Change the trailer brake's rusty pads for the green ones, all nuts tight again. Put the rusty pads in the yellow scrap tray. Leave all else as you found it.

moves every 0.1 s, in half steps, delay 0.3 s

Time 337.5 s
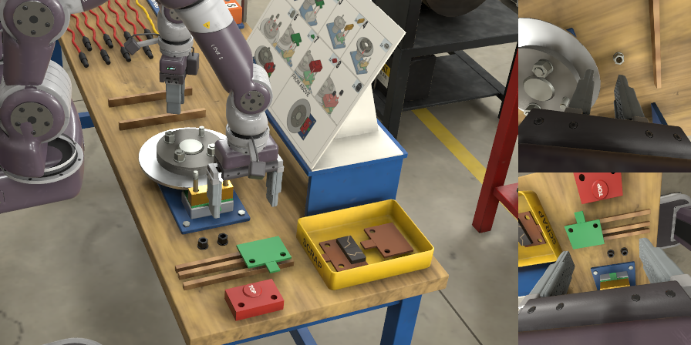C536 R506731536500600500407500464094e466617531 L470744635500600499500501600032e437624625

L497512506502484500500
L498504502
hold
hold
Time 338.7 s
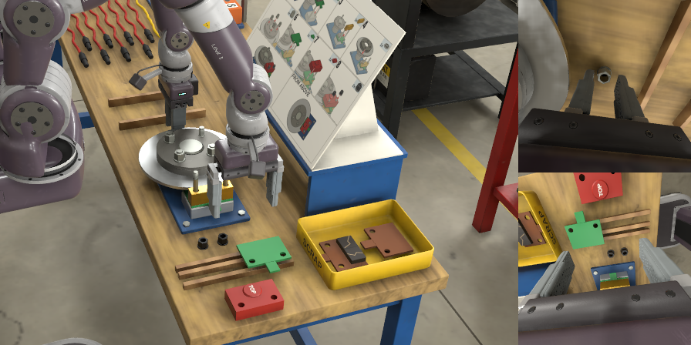C536 R506731536500600500407500464094e466617531 L469763641499600500462500593032e446639632

hold
L498498500500500498468
L498500500
hold
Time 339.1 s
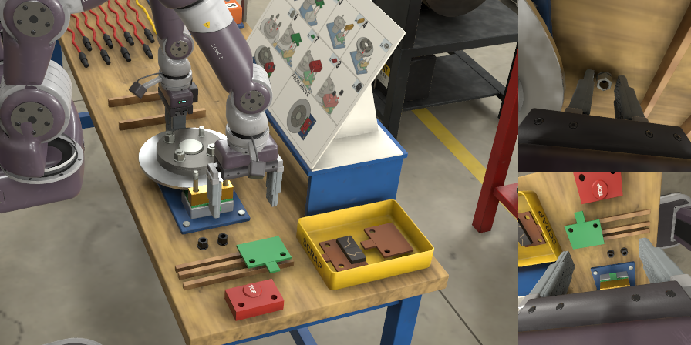C536 R506731536500600500407500464094e466617531 L469766641500600500462500593032e448643633

hold
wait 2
L498486500
L498470500
L500450498500488500500
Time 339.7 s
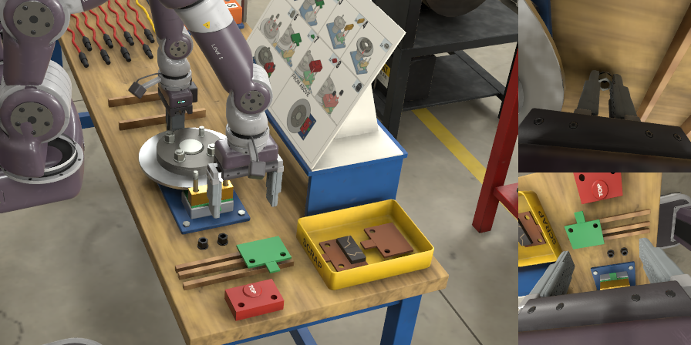C536 R506731536500600500407500464094e466617531 L469766641500600500462500593019e447643633

L501434496500470500500
L503434490498440502500
L506446485498412502500
L513454480500398500500
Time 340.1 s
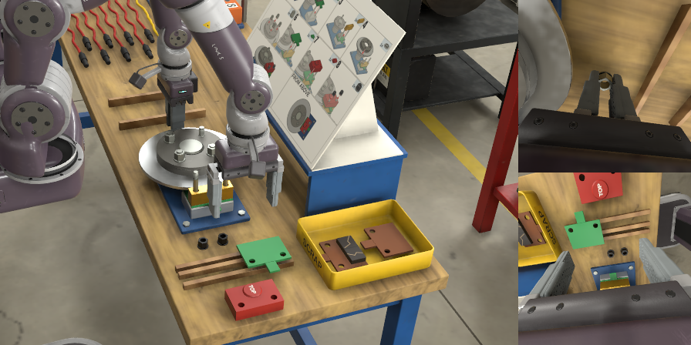C536 R506731536500600500407500464094e466617531 L470758641501600500456500590019e445637632

L516458472500396500500
L519462468498398500500
L521466465498396500500
L522472461500396500500
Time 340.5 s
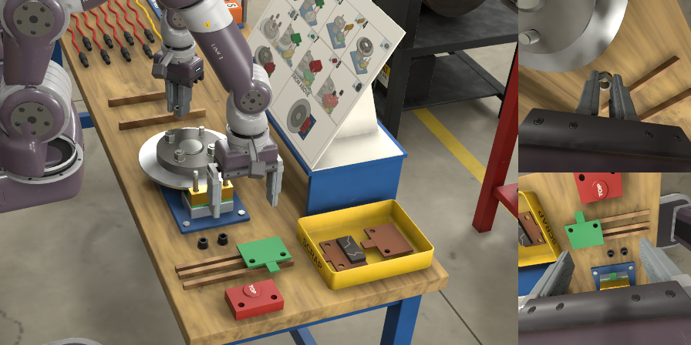C536 R506731536500600500407500464094e466617531 L472746637501600500410500543019e440628627

L524474459500396500500
L526478459498396500500
L526484459498398498500
L524492461500402498500
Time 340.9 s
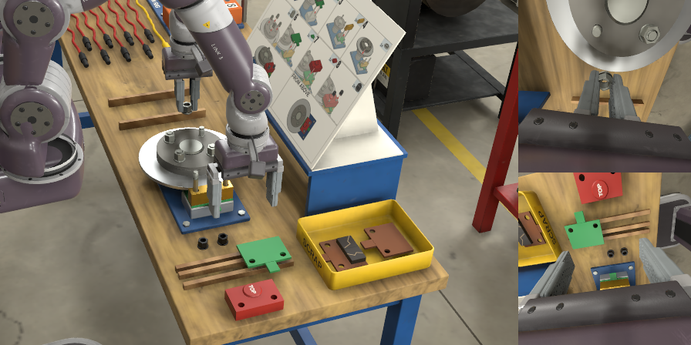C536 R506731536500600500407500464094e466617531 L477739629500600501406500465019e439624622

L519498466500414500500
L514502476500438500500
L508502485500460498500
L503500494500482498500
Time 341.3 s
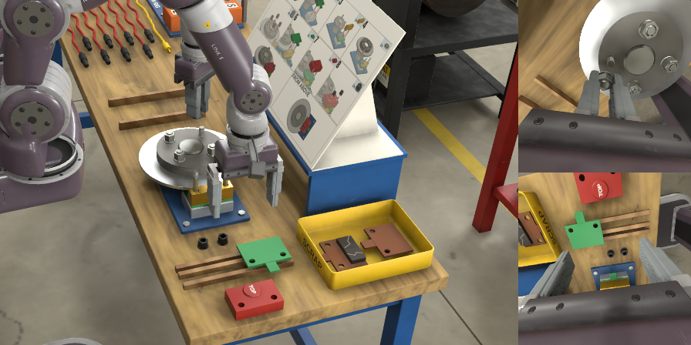C536 R506731536500600500407500464094e466617531 L483737620500600500456500410019e440624616

L498498500
L496498499498500500500
hold
L498498502500500500500
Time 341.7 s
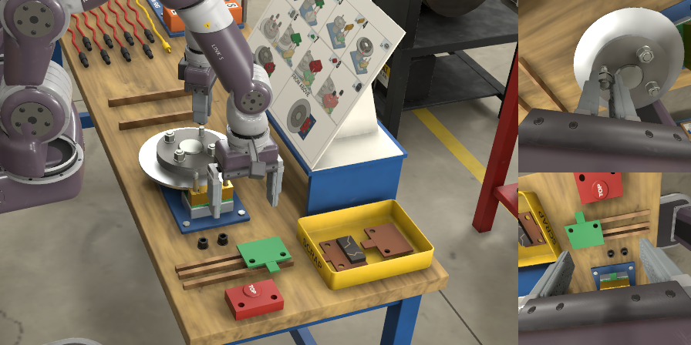C536 R506731536500600500407500464094e466617531 L485737617500600500480500402019e442625614

hold
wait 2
L498502500
L498508500
L498510502
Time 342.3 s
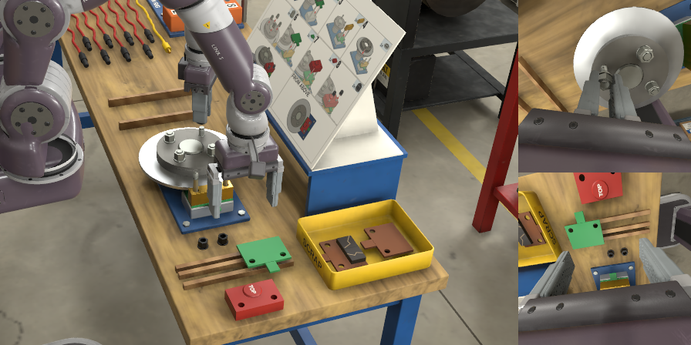C536 R506731536500600500407500464094e466617531 L485737617500600500481500402019e442625614

L498508502
L498508502
L498510500
L498510500
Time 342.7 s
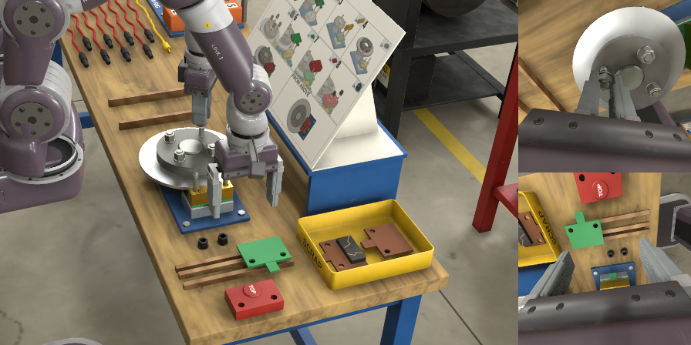C536 R506731536500600500407500464094e466617531 L485739617500600500480500402019e443626614

L498510500
L498510500
L498510500
L498510502
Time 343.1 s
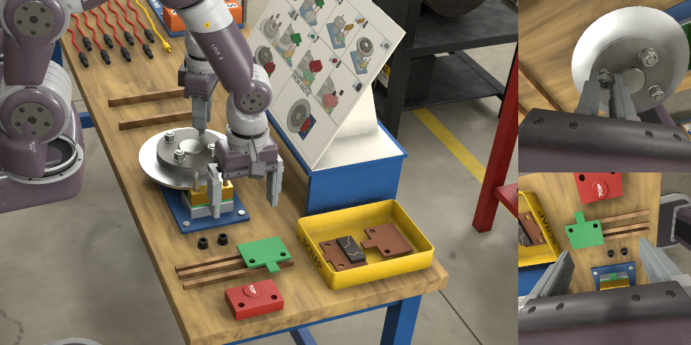C536 R506731536500600500407500464094e466617531 L485741617500600500480500402019e444627614

L498508502
L498506500
L498504500
hold
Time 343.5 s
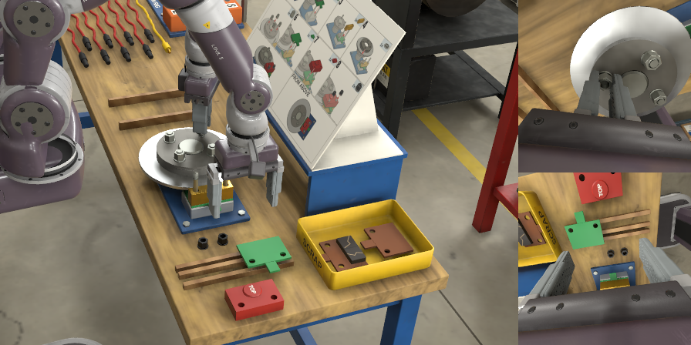C536 R506731536500600500407500464094e466617531 L485744617500600500480500402019e445629614

hold
L496502499500506500500
L496502499500546500500
L498502500500588500500
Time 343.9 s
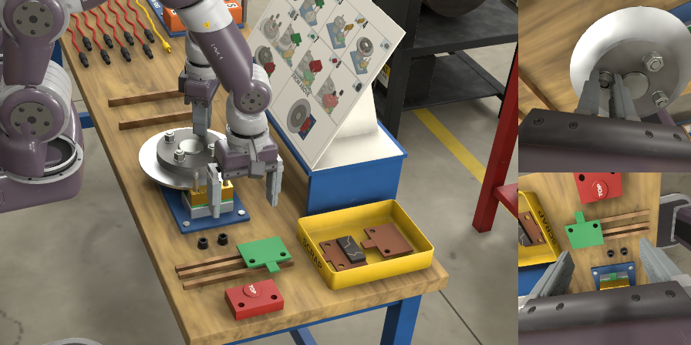C536 R506731536500600500407500464094e466617531 L485745617500600500480500402019e446630614

L498502500500604500500
L498502500500608500500
L498502500500610500500
L498502500500608500500
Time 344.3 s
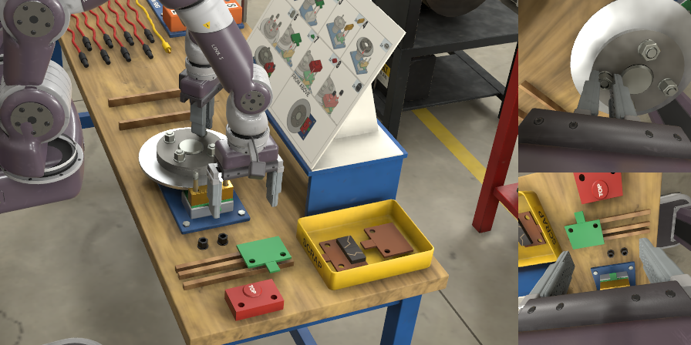C536 R506731536500600500407500464094e466617531 L485745617500600500448500414019e446630614

L498502500500610500500
L498502500500610500500
L500502500500608500500
L500502500500608500500
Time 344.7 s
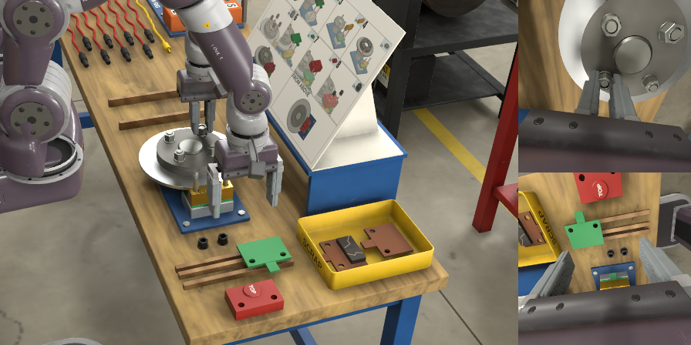C536 R506731536500600500407500464094e466617531 L485745617500600500402500480019e446630614

L500502500500608500500
L500502500500610500500
L500502500500610500500
L500502498500608500500
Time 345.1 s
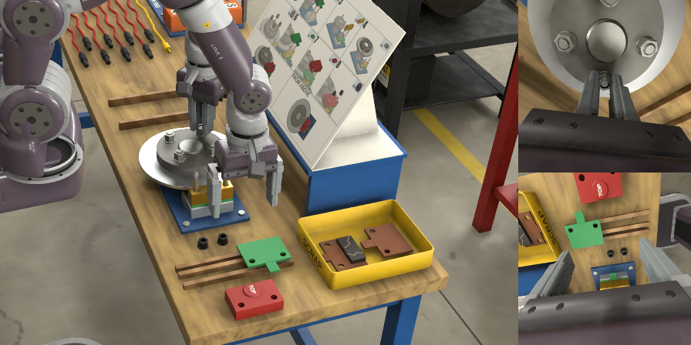C536 R506731536500600500407500464094e466617531 L485745617500600500419500559019e446630614

L500502498500608500500
L500502498500610500500
L500502498500610500500
L498502498500610500500
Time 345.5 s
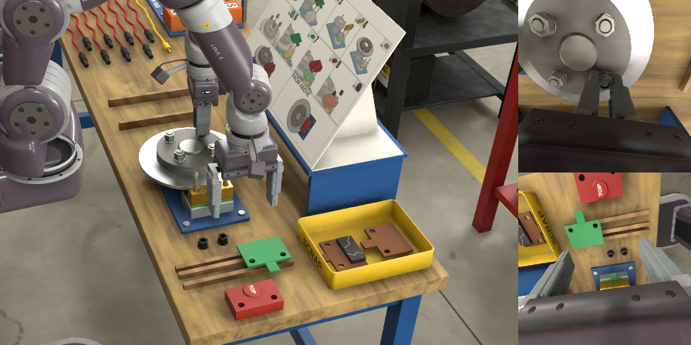C536 R506731536500600500407500464094e466617531 L485745617500600500479500598019e446630615

L498502498500608500500
L498502498500608500500
L498502498500608500500
L498502498500610500500
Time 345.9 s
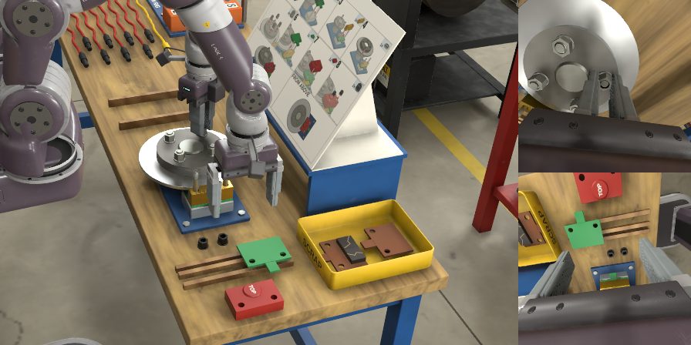C536 R506731536500600500407500464094e466617531 L485745617500600500566500575019e446630615

L498502498500610500500
L498502498500610500500
L498502498500610500500
L496502497500610500500
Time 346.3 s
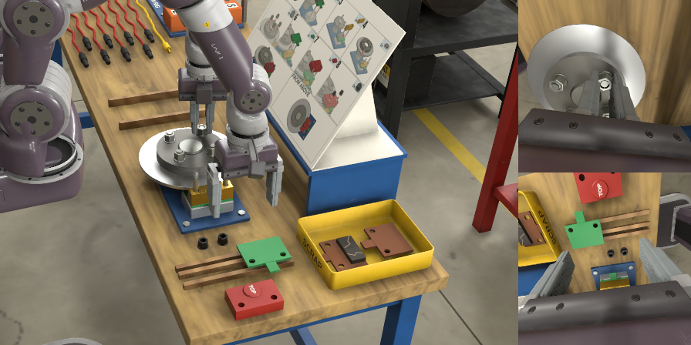C536 R506731536500600500407500464094e466617531 L485745617500600500600500502019e446630614

L496502497500608500500
L496502497500600500514
L496502499500562500500
L498502500500512500500
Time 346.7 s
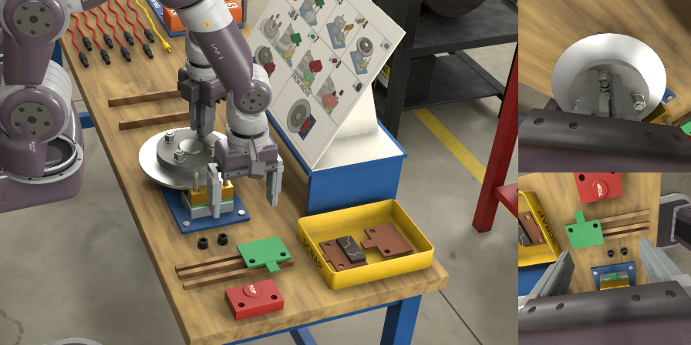C536 R506731536500600500407500464094e466617531 L485745617500600500575500434019e446630614

L498498500500454500500
L498498500500410498500
L498498502500394498500
L498498502500394500500
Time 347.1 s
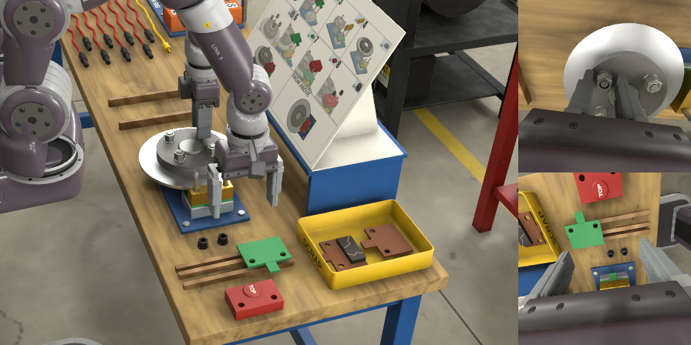C536 R506731536500600500407500464094e466617531 L485746617500600500529500404033e446630614

L498498500500392500500
L498498500500390500500
L498498500500394500500
L498498500500392500500
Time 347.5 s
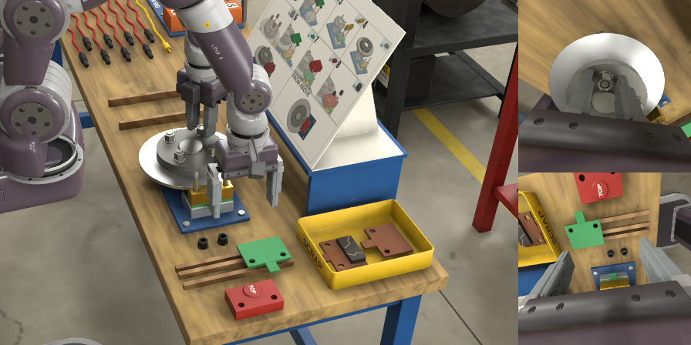C536 R506731536500600500407500464094e466617531 L485746617500600500586500450033e446630614

L498498500500392500500
L498498502500392498500
L498498502500392498500
L498498500500392500500
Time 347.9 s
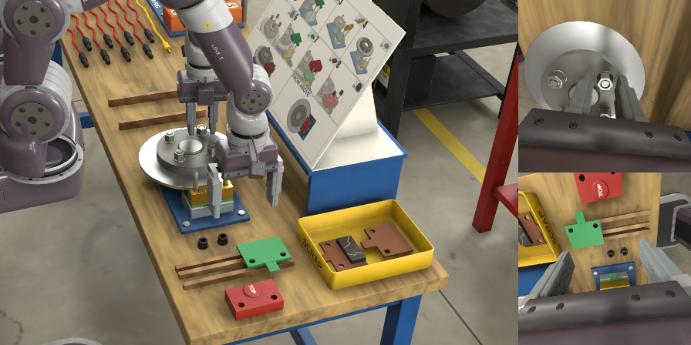C536 R506731536500600500407500464094e466617531 L485746617500600500598500521033e446630614

L498500500498392500500
L498500500498390500500
L498498502500390500500
L498498500500392500500
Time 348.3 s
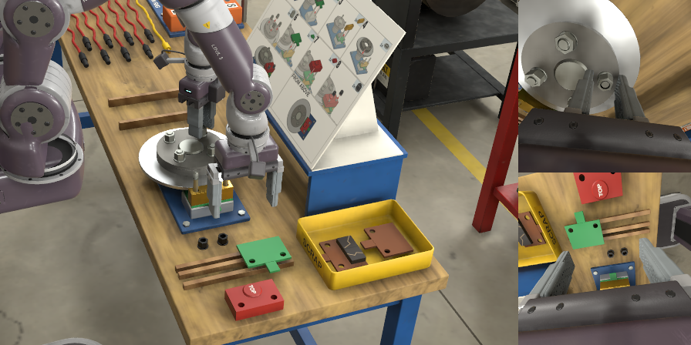C536 R506731536500600500407500464094e466617531 L485745617500600500541500591033e446630614

L498498500500394500500
L498498500500392500500
L498498500500392498500
L498498502500392498500
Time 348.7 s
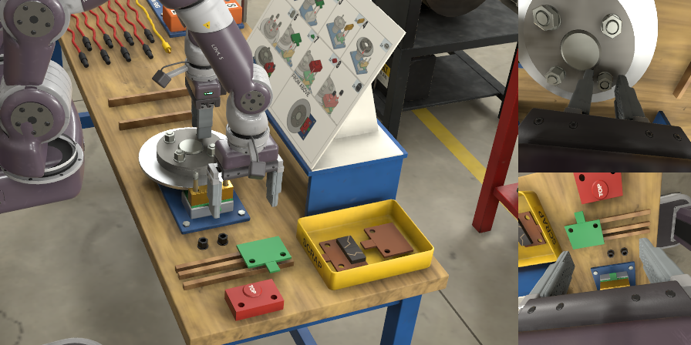C536 R506731536500600500407500464094e466617531 L485746617500600500460500592033e446630614

L498498502500392500500
L498498500498390500500
L498498500500392498500
L498498502500398500500
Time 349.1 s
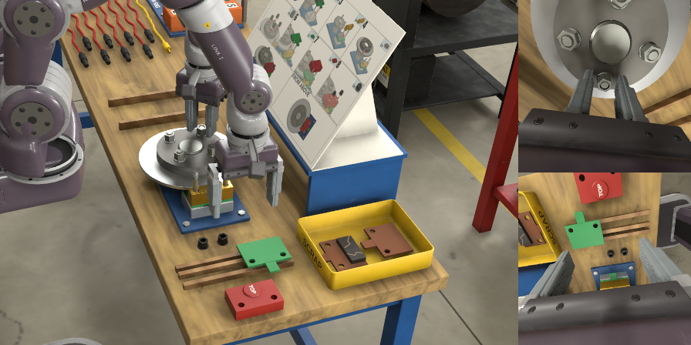C536 R506731536500600500407500464094e466617531 L485745617500600500405500532033e446630614

L498498500500418500500
L498498500500442500468
L498498500500470498500
L498498502500488498500
